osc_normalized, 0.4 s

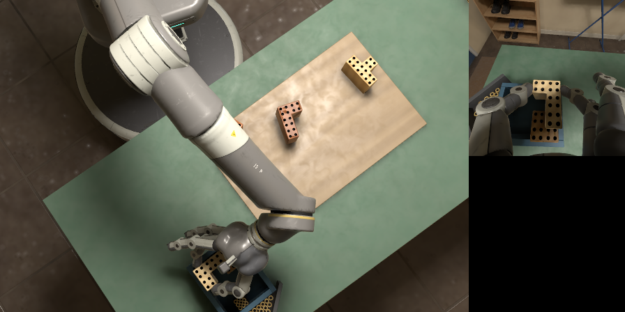R 731 -24 123, 23 -71 -67, -95 -30 0, 48, tips 0 -38 175, 30 95 176, 0 34 177, -30 95 176. Base. Camera 675 68 1355, -14 4 -99, 33 94 -1

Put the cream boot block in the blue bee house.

[-0.003, -0.008, -0.060, 0.000, 0.000, 0.000, 0.56, 0.000, 0.000, 0.000, 0.000, 0.000, 0.000, 0.000, 0.000, 0.000, 0.000, 0.000, 0.000, 0.000, 0.000, 0.000]
